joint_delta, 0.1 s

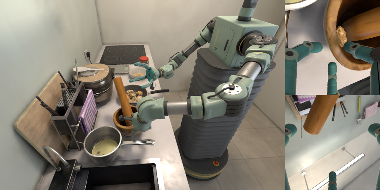R joints 38 12 -62 99 -31 -44 38, 607 99 255, 86 49 14, -45 60 66, 134, tips 0 -75 147, 65 37 147, -65 37 147. L joints 75 48 -88 62 -94 73 -77, 618 340 98, 19 -38 -91, 40 -82 42, 43, tips 0 31 146, 25 -15 146, -24 -15 146. Torso joints 482. Camera 622 831 689, -5 -79 -61, -100 7 0

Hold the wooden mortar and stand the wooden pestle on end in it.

R508513496542542467482499i500500500m500500500 L510505498506498509501502t500500500i502500501m498500501
